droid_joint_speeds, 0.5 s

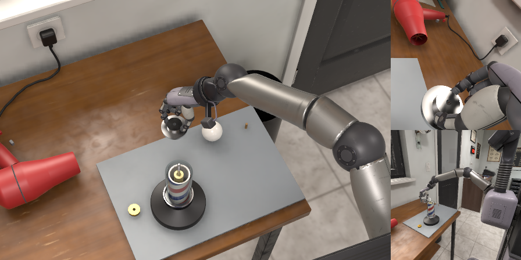R joints 126 5 28 63 5 -38 -26, 625 29 157, -14 21 -97, 82 57 0, 17, tips 13 18 104, 12 59 105, 6 37 56, -8 34 50. Torso joints 684. Base. Camera 12 345 1367, 42 -25 -87, -47 -88 3

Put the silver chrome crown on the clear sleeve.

[0.56, 0.00, 0.05, 0.42, 0.05, -0.09, 0.21, 0.97, 0.000, 0.000, 0.000, 0.000, 0.000, 0.000, 0.000, 0.000, -0.003, 0.000, 0.001, -0.003, 0.000, 0.000, 0.000, 0.000]
